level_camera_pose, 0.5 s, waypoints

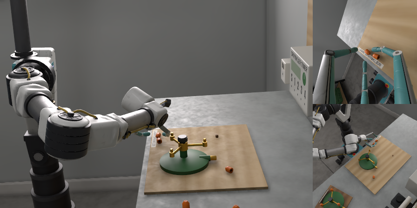R -54 663 1531, 15 64 75, -12 77 -63, 52, tips 0 -33 199, 28 16 200, -28 16 200. Base. Camera 718, -3 35 94, 100 8 0
R486666633515564575488577437052t500500500i500500500m500500500 B500500500

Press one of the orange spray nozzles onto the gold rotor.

R487673637514564575488577437032t500510500i492495500m510494500
